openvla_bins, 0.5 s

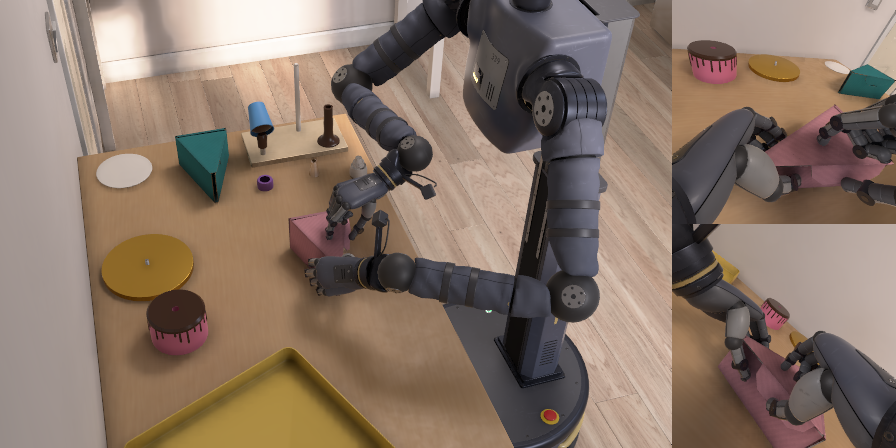R 11 21 1831, -36 81 47, -81 -2 -58, 26, tips 15 18 125, 15 74 125, 7 43 74, -10 40 66, -21 39 60. L -13 81 1817, -10 -2 99, 99 -9 10, 35, tips 14 -18 124, 21 -71 125, 4 -67 125, -12 -61 120, -28 -65 109. Base. Camera 2167, 0 -75 -66

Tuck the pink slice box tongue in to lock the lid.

128 128 129 125 124 132 50 128 128 128 128 128 128 128 128 128 128 128 128 128 128 128 128 128 128 128 128 128 54 128 128 128 128 128 128 128 128 128 128 128 128 128 128 128 128 128 128
